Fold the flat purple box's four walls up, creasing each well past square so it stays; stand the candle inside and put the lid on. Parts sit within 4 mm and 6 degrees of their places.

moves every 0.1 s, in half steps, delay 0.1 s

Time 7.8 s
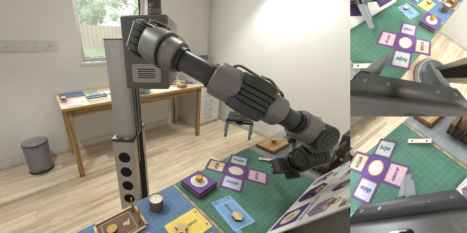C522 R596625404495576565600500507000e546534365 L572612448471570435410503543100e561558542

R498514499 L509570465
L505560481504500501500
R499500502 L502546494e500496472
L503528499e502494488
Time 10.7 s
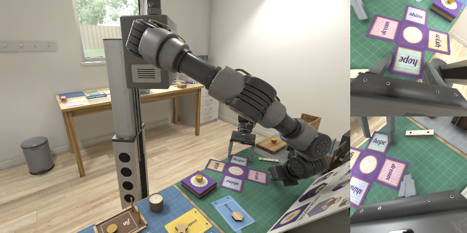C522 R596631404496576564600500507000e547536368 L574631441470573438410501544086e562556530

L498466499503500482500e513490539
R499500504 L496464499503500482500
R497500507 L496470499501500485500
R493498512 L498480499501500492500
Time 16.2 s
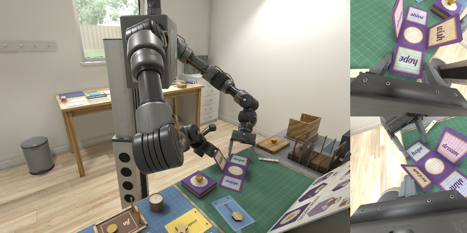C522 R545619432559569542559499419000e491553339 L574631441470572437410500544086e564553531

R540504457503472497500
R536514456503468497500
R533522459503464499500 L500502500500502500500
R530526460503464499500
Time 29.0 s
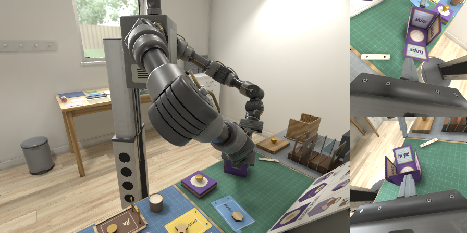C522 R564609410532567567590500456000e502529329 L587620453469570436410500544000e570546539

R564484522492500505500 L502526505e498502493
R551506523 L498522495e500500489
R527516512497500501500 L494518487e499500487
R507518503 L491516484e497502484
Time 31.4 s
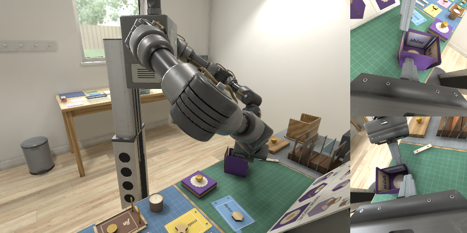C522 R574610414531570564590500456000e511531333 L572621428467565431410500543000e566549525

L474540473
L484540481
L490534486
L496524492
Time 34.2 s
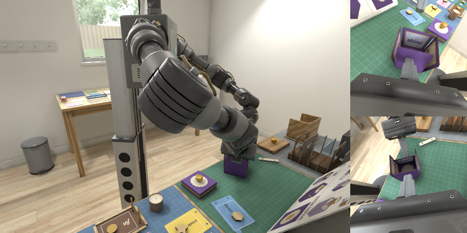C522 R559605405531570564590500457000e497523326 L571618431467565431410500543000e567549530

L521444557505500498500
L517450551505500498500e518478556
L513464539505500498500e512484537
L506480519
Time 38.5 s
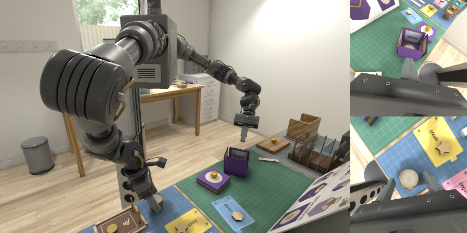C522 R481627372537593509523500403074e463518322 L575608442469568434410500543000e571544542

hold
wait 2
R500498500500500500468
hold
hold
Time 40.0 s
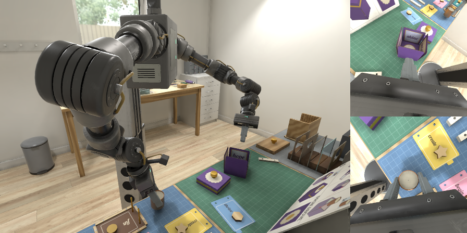C522 R484622371536593509526500403047e462509320 L575608442469568434410500543000e571544542

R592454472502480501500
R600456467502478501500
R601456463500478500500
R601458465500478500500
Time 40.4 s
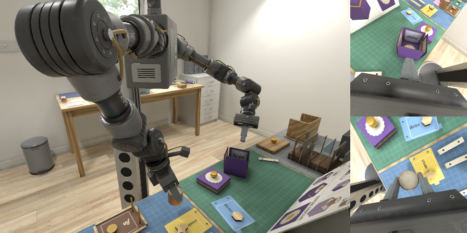C522 R503613365535593515539500408047e461497320 L575608442469568434410500543000e571544542

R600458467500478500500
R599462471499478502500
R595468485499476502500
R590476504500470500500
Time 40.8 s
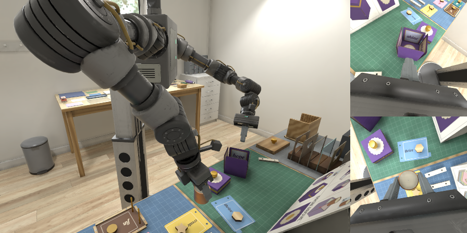C522 R523605359532593520552500415047e464498319 L575608442469568434410500543000e571544542

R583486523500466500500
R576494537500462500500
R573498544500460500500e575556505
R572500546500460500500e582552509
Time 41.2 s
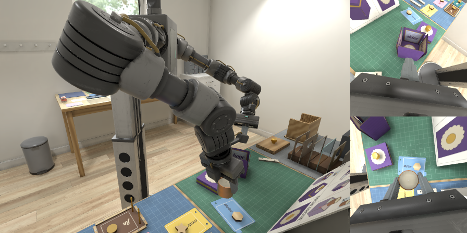C522 R539602364526593527571500430047e476508320 L575608442469568434410500543000e571544542

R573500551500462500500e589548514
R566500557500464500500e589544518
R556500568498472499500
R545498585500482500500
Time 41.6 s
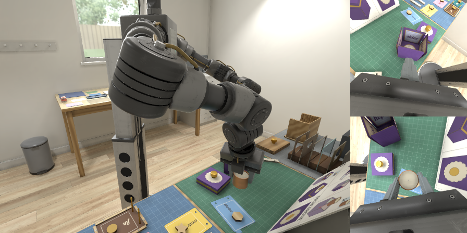C522 R553603374518593533587500451047e493517323 L575608442469568434410500543000e571544542

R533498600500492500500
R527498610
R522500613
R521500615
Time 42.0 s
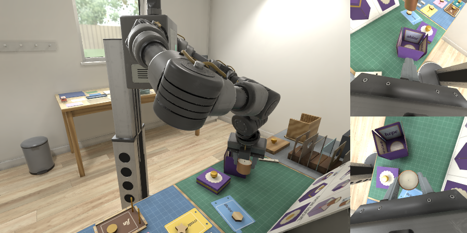C522 R560602394517593534590500455047e508525330 L575608442469568434410500543000e571544542

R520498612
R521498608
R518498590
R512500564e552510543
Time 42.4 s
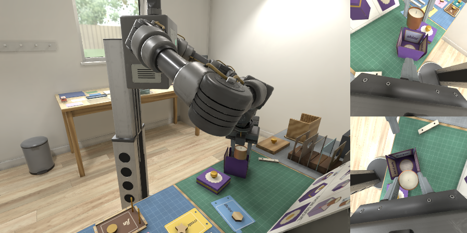C522 R564602416517593534590500455047e524532341 L575608442469568434410500543000e571544542

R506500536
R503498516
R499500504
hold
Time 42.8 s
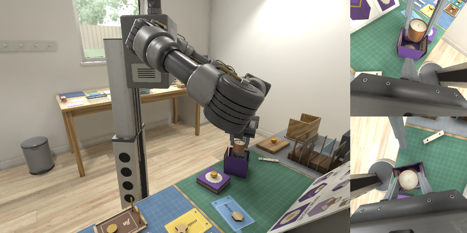C522 R565602423517593534589500455047e528532345 L575608442469568434410500543000e571544542

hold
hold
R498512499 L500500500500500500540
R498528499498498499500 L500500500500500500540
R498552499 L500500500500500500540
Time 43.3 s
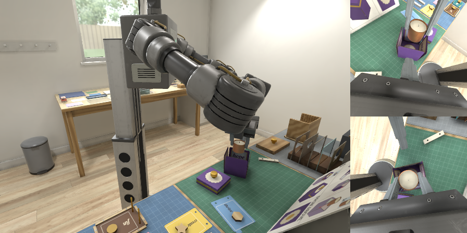C522 R565604423517593534590500455047e528534345 L575608442469568434410500543000e571544542

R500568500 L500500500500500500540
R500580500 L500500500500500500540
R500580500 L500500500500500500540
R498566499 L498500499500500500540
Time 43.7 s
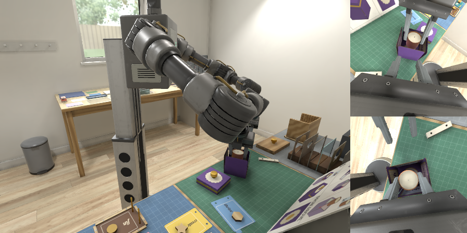C522 R565618423516593533590500456047e524542347 L575608442469568434410500543055e571544542

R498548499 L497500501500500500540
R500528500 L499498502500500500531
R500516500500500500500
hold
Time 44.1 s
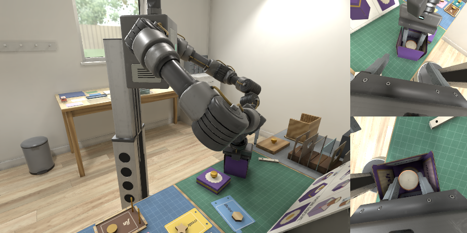C522 R565627423517593533590500456047e523546349 L575608442469568434409500543108e571544542

L500500500
hold
hold
R500502500500500500510
R500502500500500500507
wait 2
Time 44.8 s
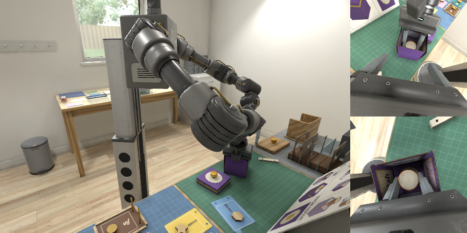C522 R565627423517593534590500456056e522546349 L575608442469568434409500543108e571544542

R499492502
R499478502
R500454500
R499430497
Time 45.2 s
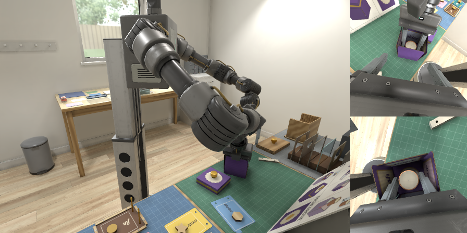C522 R565625423517593534590500456054e523544348 L575608442469568434409500543108e571544542

R494422487
R486434469
R475460448
R465488427500502500500
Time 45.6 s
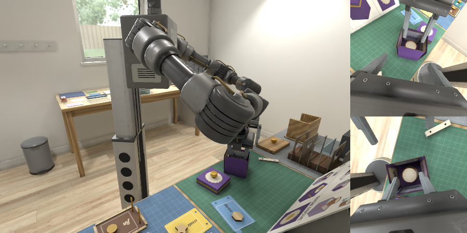C522 R563611419517593533590499456054e521536341 L576608442469568434409500543108e571544542

R462506424503508499500
R464510435505516493500
R471506457508524490500 L498502499
R475504476509530486500 L497506497
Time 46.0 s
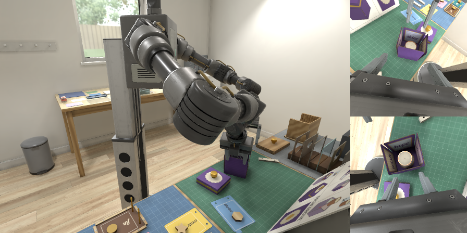C522 R556611405522592534586498449054e505533332 L575608442469568434409500543108e571544542

R478500485509534486500 L494512493
R479500488510536485500 L492520488498502499500
R480500486510536485500 L487526484497502501500
R478500485511536483500 L485528484
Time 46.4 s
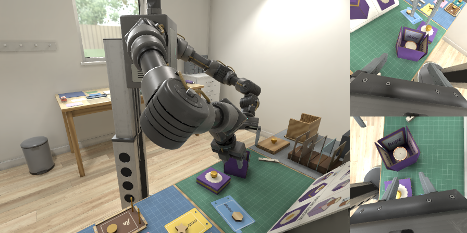C522 R552612402538586533572495431054e491532327 L574611440468568434410500543108e570546539

R478498485511536483500 L485528482499502502500
R477500487510536485500 L486532480497502501500
R473504492512536485500 L485536477
R465508497512536485500 L485542473497500501500
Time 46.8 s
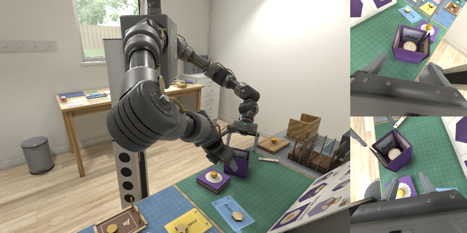C522 R548612399554579527552494415054e479533326 L571617436467566433410500544108e567549534

R454512504511536483500e442548519 L486542469
R448514508509536482500e436570534 L483542470497500501500
R443518511508536484500 L486536475
R445518511510534485500 L491526484497500501500
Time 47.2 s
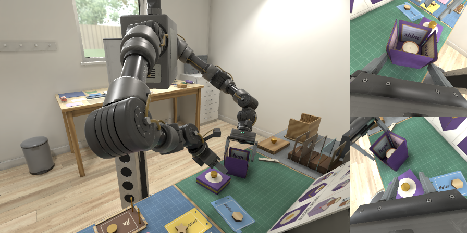C522 R538614400568571518529497404054e467545332 L568625430466565432410500545108e563553526

R452516510507530486500 L495514490
R466510506504522489500 L499506497498500499500
R481506506502512494500
hold
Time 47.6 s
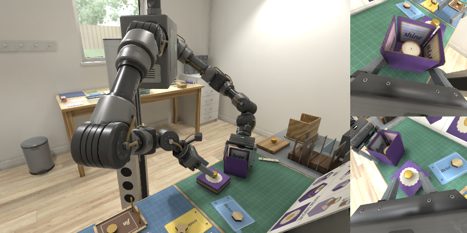C522 R529617401575565508511500401054e456554339 L567628428466564431411500545108e562553524

L501500498
hold
hold
hold
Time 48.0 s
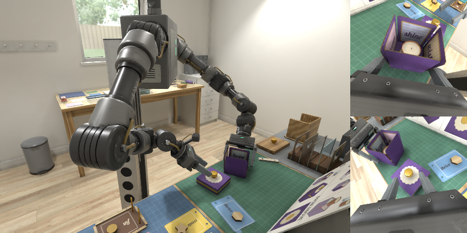C522 R529617401576565508510500401054e456555340 L567628428466564431410500545108e562553523

hold
hold
R510508502 L500500500500500500481
R520518503501502498500
R533526504
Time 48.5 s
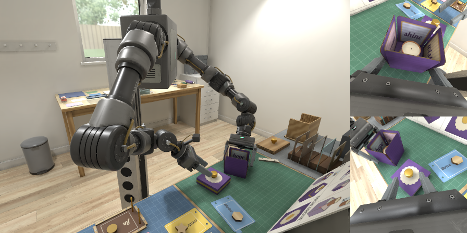C522 R531619402576564508510500400054e457556341 L567628428466564431410500545105e562553523

R538530506
R533526504
R521518501
R508508501
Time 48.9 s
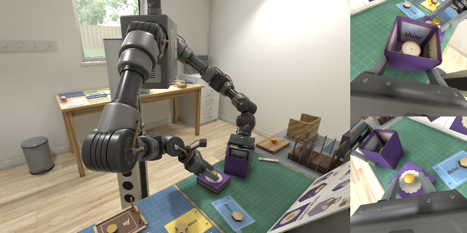C522 R537624402577564507509500400054e461559342 L567628428466564431410500545091e562553523

hold
hold
R500500500
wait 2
R500500500500500500460
R500500500500500500460
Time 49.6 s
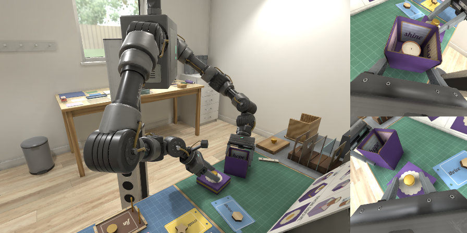C522 R538624403576564507509500400054e461559343 L567628428466564431410500545091e562553523

R500500500500500500460
R500500500500500500461
hold
hold
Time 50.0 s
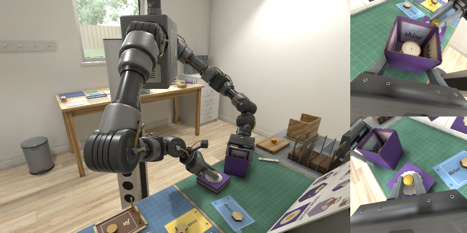C522 R538624402576564507509500400026e462559342 L567628428466564431410500545091e562553523

R500494500
R500484500
R506466496500496500500
R519446488498488499500
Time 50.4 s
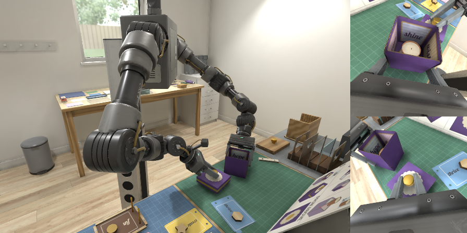C522 R538621402576564508510500401026e462558341 L567628428466564431410500545091e562553523

R537428475501478498500
R551416466501468498500
R558418470500464500500
R559426486499466502500
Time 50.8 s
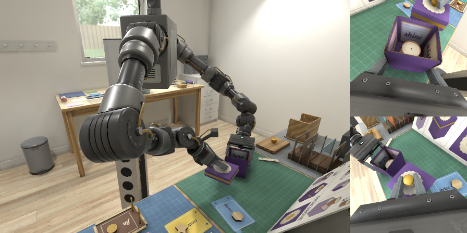C522 R547606397574563522529499404026e470537328 L567628428466564431410500545091e562553523

R554444520501476503500
R554464556502486501500
R553482586500492500500e566560529
R554492601e577582546
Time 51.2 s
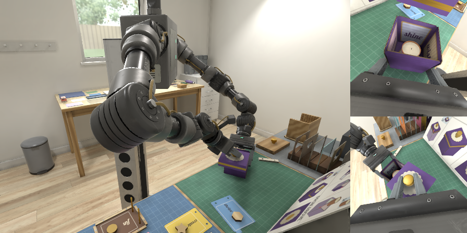C522 R558598406571564531540500408026e480536327 L567628428466564431410500545091e562553523

R548502595e572582553
R539512579e558570551
R525516554
R511514528
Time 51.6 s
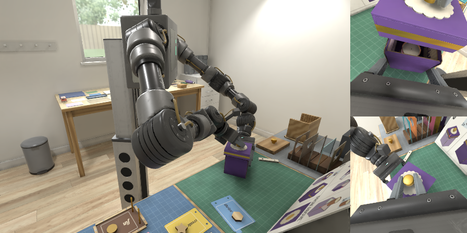C522 R566599422570564531540500408026e492550337 L567628428466564431410500545091e562553523

R503510510
hold
R500502500
hold
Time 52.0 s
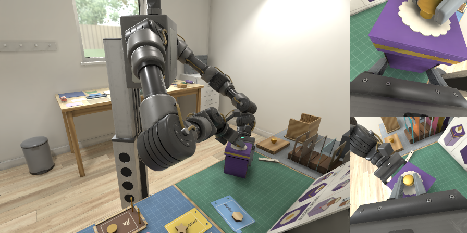C522 R567601423570564531540500408026e493552339 L567628428466564431410500545091e562553523

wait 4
R500502500
R500506500
R500508500
R500510500
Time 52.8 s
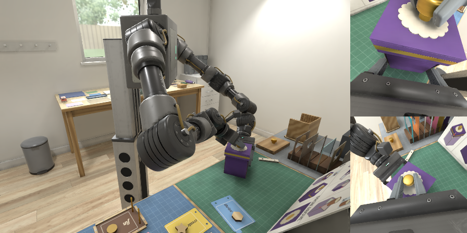C522 R567602423570564531540500408026e492553339 L567628428466564431410500545091e562553523

R500510500
R500512500
R500512500
R498512499
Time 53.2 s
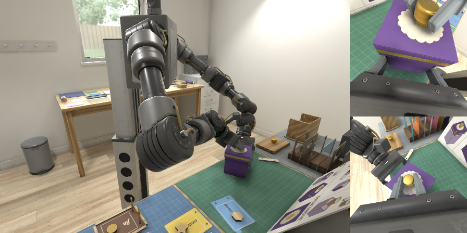C522 R567604423570564531540500408026e491554339 L567628428466564431410500545091e562553523

R497510501
R499512502
R500512500
R500512500
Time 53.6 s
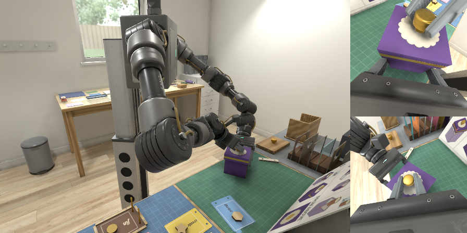C522 R566607423570564531540500408026e491555340 L567628428466564431410500545091e562553523

R500512500
R500512500
R500508500
hold
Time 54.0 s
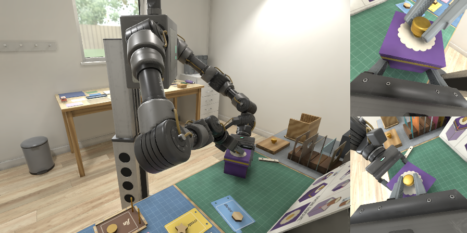C522 R567609423570564531540500409026e490556341 L567628428466564431410500545091e562553523

R500500500
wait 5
R500500500500500500518
hold
hold
hold
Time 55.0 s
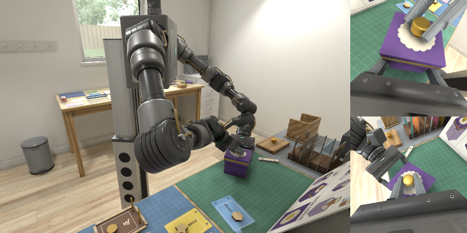C522 R567609423570564531540500409040e490556341 L567628428466564431410500545091e562553523

hold
hold
R493490497
R479474492
R462456477
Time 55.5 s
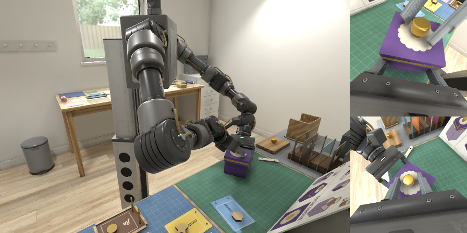C522 R566607423570564531540500408044e489554339 L567628428466564431410500545091e562553523

R447440459
R446438450
R456450453
R473470469
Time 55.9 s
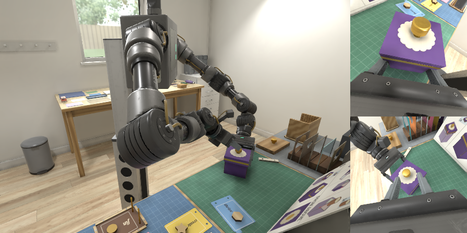C522 R556596415570564531540500408044e481542330 L567628428466564431410500545091e562553523

R489488485
hold
hold
L500500500500500500510
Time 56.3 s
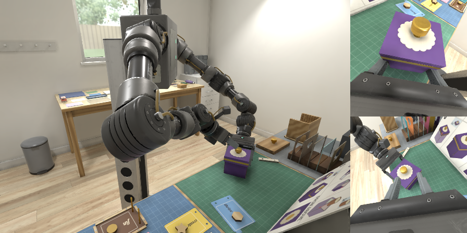C522 R553594412570564531540500408044e479539329 L567628428466564431410500545091e562553523

hold
hold
hold
L501498503
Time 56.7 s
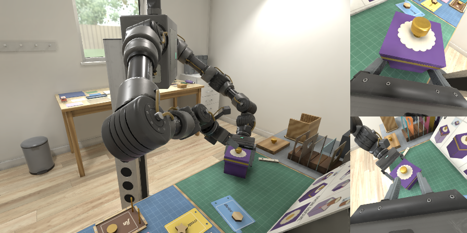C522 R554594412570564531540500408044e479539329 L567628428466564431410500545101e562553523

L505490510
L511478523
L521462542
L526446555
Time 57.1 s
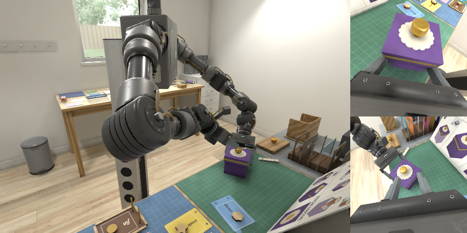C522 R553594412570564531540500409044e479539329 L569625431466564431410500545101e565552529

L530434556
L524432550
R500498500 L518442537
L511458523
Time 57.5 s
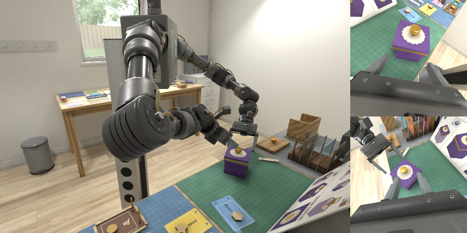C522 R554594412570564531540500409044e479539329 L574613442466564431410501544101e570546542

L505478510
hold
hold
hold
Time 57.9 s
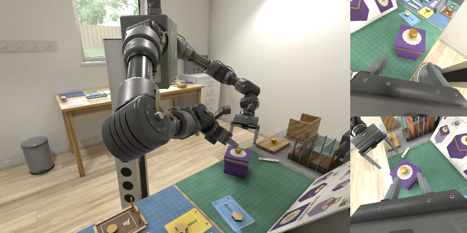C522 R554594412570564531540500409044e479539329 L575609444466564431410500544101e570545544

hold
hold
hold
hold
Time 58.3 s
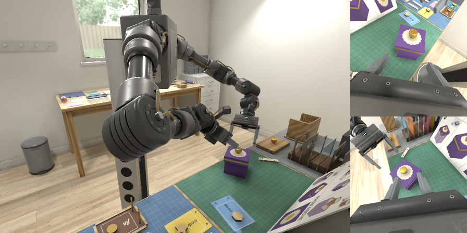C522 R554594412570564531540500408044e479539329 L575609444466564431410500545101e570545544

hold
hold
hold
hold
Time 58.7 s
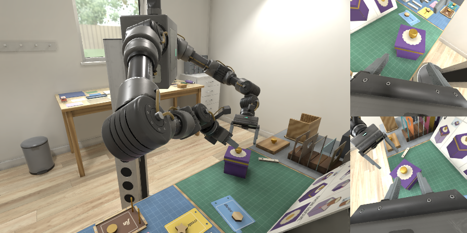C522 R554594412570564531540500409044e479539329 L575609444466564431410500545101e570545544

done
